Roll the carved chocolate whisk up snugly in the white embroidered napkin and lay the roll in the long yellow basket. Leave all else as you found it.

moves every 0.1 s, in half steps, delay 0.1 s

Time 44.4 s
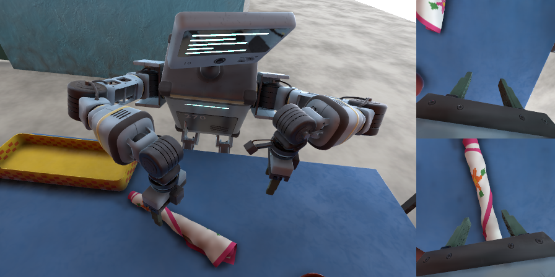C541 R481640331500600500552500585069e424585382 L557627351501600502517498599060e622586382

L552498535497488501500e550504546
L518498512e517508514
L500500500e500500500
Le496496498
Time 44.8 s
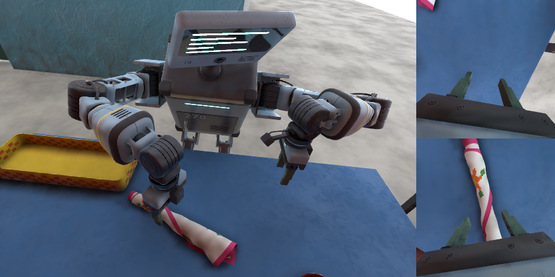C541 R481640332500600500552500585069e424585383 L566627357500600500510500600060e633587392

hold
R502502501
R503526504
R503556506500502500500
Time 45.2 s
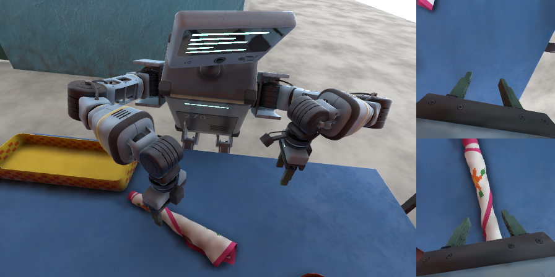C541 R482641332500600500552500585069e424585382 L566627357500600500510500600060e633587392

R502562505 L500500500
R502548505
R501526503498502499500
hold
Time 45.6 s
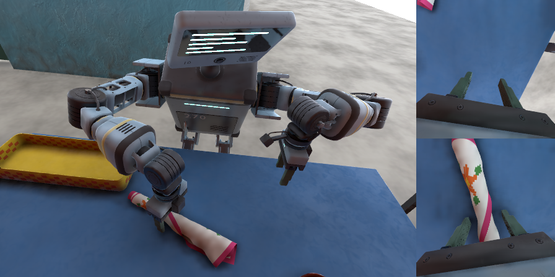C541 R482652333500600500553500585069e423590381 L566627357500600500510500600060e633587392

R500502500
hold
R500500500500500500460
R500498500500500500460
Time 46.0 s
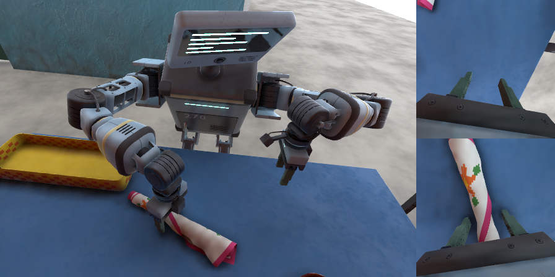C541 R482653333500600500553500585069e422591381 L566627357500600500510500600060e633587392

R500498500500500500460
R500500500500500500462
hold
hold
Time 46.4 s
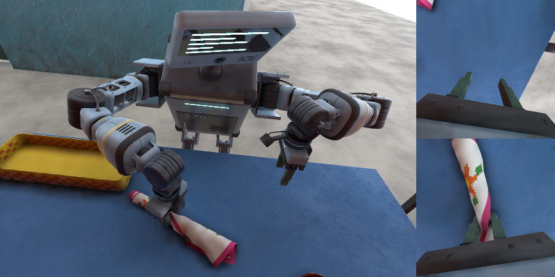C541 R482653333500600500553500585023e422591381 L566627357500600500510500600060e633587392

R500498500
R500464500
R497420501
R487400507500498500500
